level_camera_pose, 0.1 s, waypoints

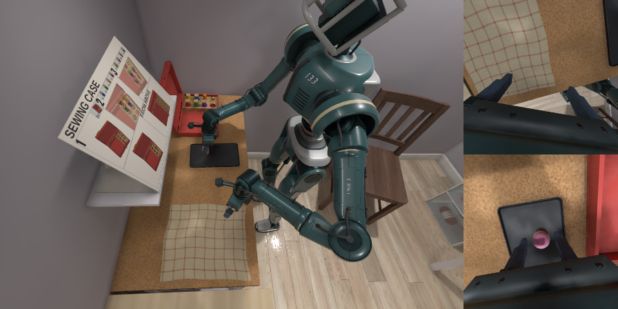R -82 890 675, -17 99 -2, -14 0 99, 52. L 60 794 334, -16 98 7, 45 0 89, 110. Base. Camera 949, 5 81 58, 100 -7 0
R480722419483599498486500599052 L515699334484598507545500589110 B500500500

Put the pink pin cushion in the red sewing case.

R480726419484599497485500599052 L515699334485599507544501590110
